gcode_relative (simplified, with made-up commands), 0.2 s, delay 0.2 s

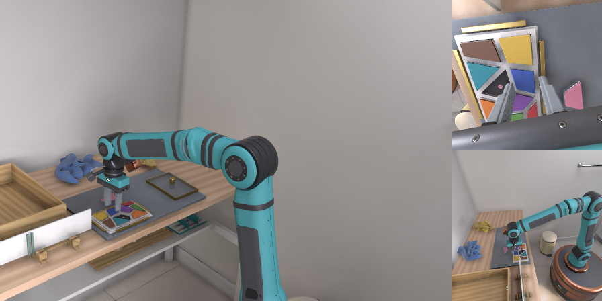R 690 239 50, 1 0 -100, 91 41 1, 38. Base. Camera -672 705 916, 76 -51 -40, -51 -85 11

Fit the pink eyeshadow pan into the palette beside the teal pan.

G91 G1 X34.3 Y-8.0 Z-1.4 A0.0 B0.1 C1.4 S42.4
